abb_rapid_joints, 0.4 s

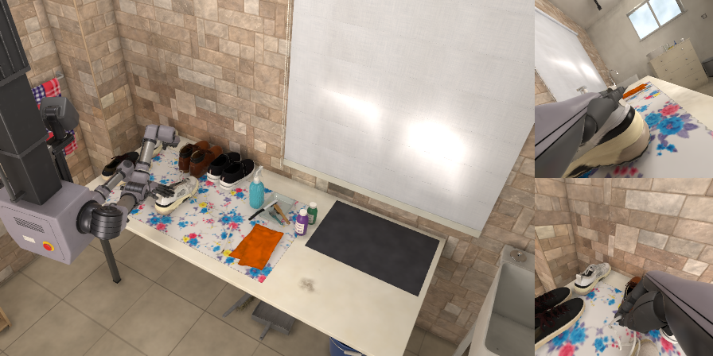R joints 60 -18 63 3 -83 23, 729 -26 1014, -2 43 -90, 100 -1 -2, 0, tips 10 45 124, 20 45 124, 5 45 62, -12 43 56, -28 40 51. L joints 37 -13 60 56 -92 -73, 552 -58 787, -13 -49 -86, -5 87 -49, 32, tips 55 -104 74, 31 -149 89, 5 -153 102, -20 -145 98, -45 -127 79. Torso joints 370. Base. Camera -801 -1124 2333, 73 25 -64, 35 -94 2
T_ROB_R: MoveAbsJ [59.6,-18.0,62.9,3.1,-82.5,22.5], vmax, fine, tool0;
T_ROB_R: g_MoveTo 0.0;
T_ROB_R: Set_thumb [10.1,45.4,123.7];
T_ROB_R: Set_index [20.2,44.6,123.6];
T_ROB_R: Set_middle [5.0,45.0,62.4];
T_ROB_R: Set_ring [-11.7,42.6,56.3];
T_ROB_R: Set_little [-27.7,40.1,51.2];
T_ROB_L: MoveAbsJ [37.2,-13.2,60.4,56.0,-91.7,-72.9], vmax, fine, tool0;
T_ROB_L: g_MoveTo 32.1;
T_ROB_L: Set_thumb [55.5,-104.0,74.3];
T_ROB_L: Set_index [31.0,-148.9,89.4];
T_ROB_L: Set_middle [5.0,-153.4,102.2];
T_ROB_L: Set_ring [-20.1,-145.0,97.6];
T_ROB_L: Set_little [-45.4,-126.9,78.7];
Set_torso [369.9];
Set_base [0.0,0.0,0.0];

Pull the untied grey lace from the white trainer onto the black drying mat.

T_ROB_R: MoveAbsJ [57.6,-17.8,55.0,5.1,-74.9,21.6], vmax, fine, tool0;
T_ROB_R: Set_thumb [17.2,62.8,116.9];
T_ROB_R: Set_index [19.2,29.9,115.7];
T_ROB_R: Set_middle [5.0,45.0,62.8];
T_ROB_R: Set_ring [-11.5,41.9,57.0];
T_ROB_R: Set_little [-27.3,39.3,51.9];
T_ROB_L: MoveAbsJ [37.1,-14.0,59.2,52.4,-92.3,-72.2], vmax, fine, tool0;
T_ROB_L: g_MoveTo 16.8;
T_ROB_L: Set_thumb [43.8,-107.4,74.4];
T_ROB_L: Set_index [23.1,-145.9,90.5];
T_ROB_L: Set_middle [5.0,-153.2,102.6];
T_ROB_L: Set_ring [-11.1,-128.7,111.7];
T_ROB_L: Set_little [-43.4,-128.0,74.6];
Set_torso [369.1];
Set_base [0.0,0.1,0.0];
